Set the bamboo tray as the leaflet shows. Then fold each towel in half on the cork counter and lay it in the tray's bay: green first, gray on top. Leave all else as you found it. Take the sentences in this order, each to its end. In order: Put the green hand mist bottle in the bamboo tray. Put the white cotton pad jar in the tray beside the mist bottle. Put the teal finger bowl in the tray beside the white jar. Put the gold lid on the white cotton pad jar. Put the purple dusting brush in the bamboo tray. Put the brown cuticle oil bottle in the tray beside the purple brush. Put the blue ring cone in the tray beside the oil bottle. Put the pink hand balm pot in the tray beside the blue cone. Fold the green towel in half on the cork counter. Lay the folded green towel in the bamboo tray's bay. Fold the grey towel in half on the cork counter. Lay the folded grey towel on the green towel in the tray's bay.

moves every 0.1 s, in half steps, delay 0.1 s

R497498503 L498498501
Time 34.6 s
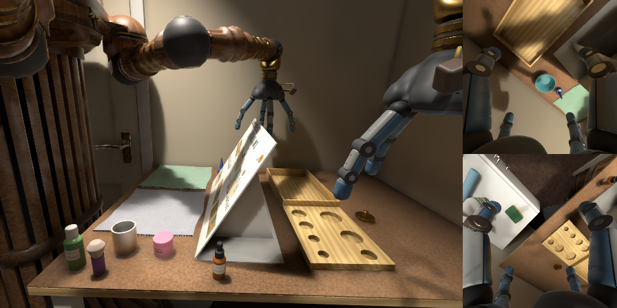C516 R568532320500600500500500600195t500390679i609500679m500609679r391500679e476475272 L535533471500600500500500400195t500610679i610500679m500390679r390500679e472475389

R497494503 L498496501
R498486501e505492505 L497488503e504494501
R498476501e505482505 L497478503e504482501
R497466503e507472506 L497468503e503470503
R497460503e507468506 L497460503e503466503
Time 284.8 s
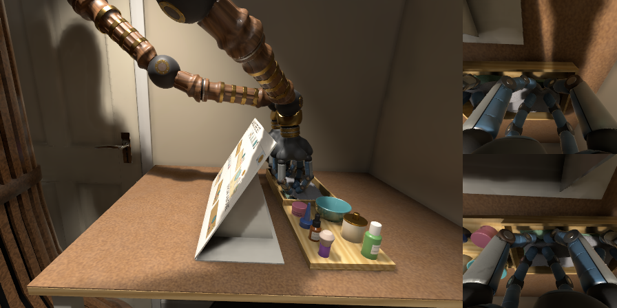C516 R555576423516599501568489573024t500476678i524500678m500520678r479500679e478458357 L555576461515599500428511569030t500525679i524500679m500475679r475500679e440485451

R499452498499504504500 L502454501t500503500i504500500m500497500r497500500
R511436497t500498500i502500500m500503500r497500500 L513438499499502502500t500508500i509500500m500492500r492500500
R521430498500502500500t500494500i506500500m500509500r492500500e513462504 L521430500500502500500
R536418498501502496500t500492500i508500500m500512500r489500500 L535418499501502496500
R545410496500500492500t500498501i502500501m500505501r495500501 L546410498500502492500
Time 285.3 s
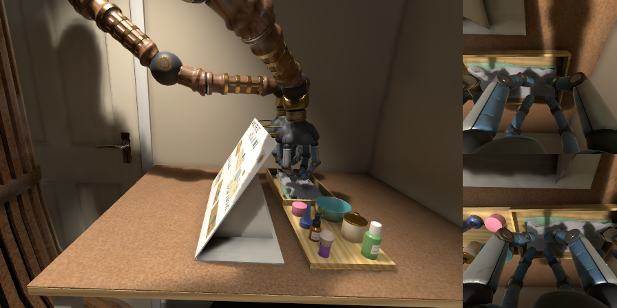C516 R560562422515599500569489571032t500472678i527500678m500524678r475500678e481451353 L559562461515599500429511570043t500532679i532500678m500469678r469500679e443483451

R539404494499500487500t500496501i505500501m500507501r493500501 L542402499499500487500t500506500i506500500m500494500r493500500
R529400493499500483500t500492500i509500500m500510500r490500500e516448471 L528400497500500484500t500507500i507500500m500493500r493500500
R510394494500500479500t500490500i510500500m500510500e520438458 L508398494502500480500
R493392494500500477500r493500500e516438449 L493396496500500477500t500503500
R481398493500500477500t500497500e512442449 L481398495498500477500
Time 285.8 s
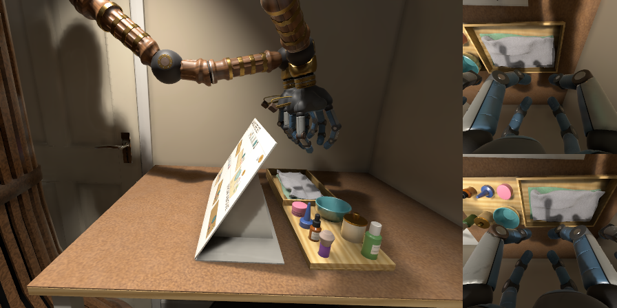C516 R568532421533595500566477571058t500461679i539500679m500538679r462500679e488432339 L568531461532595500433522570058t500539679i539500679m500461679r461500679e442484448

R475408493500500479500e508446457 L474406497498500477500r499500500e471530484
R478430496500500484500e505462474 L478432498501500482500
R485454500499500489500 L485458500501500488500
R494480500499500496500 L494482500
L498496501
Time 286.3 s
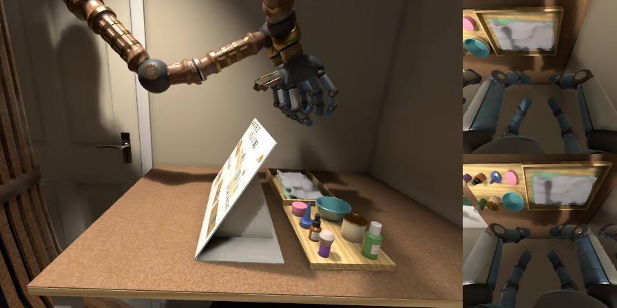C516 R564515420545589500562468571060t500460679i540500679m500539679r461500679e489421329 L564515460546589501437532570059t500540679i540500679m500461679r460500679e435490445

hold
hold
hold
R494496500
hold
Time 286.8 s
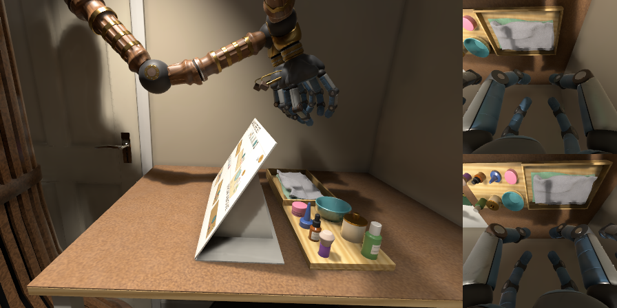C516 R564515420545589500562468571060t500460679i540500679m500539679r461500679e489421329 L564515460545589500437532570059t500540679i540500679m500461679r460500679e435490445

R495498503
hold
hold
hold
hold
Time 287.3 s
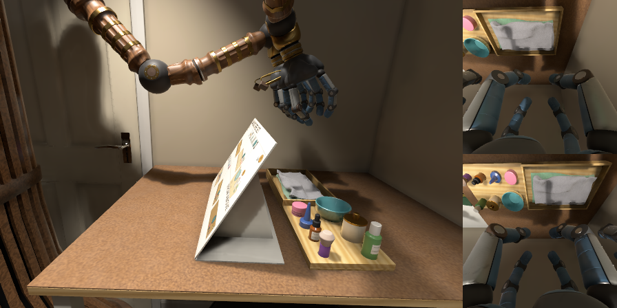C516 R564515420545589500562468571060t500460679i540500679m500539679r461500679e489421329 L564515460545589500437532570059t500540679i540500679m500461679r460500679e435490445

hold
hold
hold
hold
hold
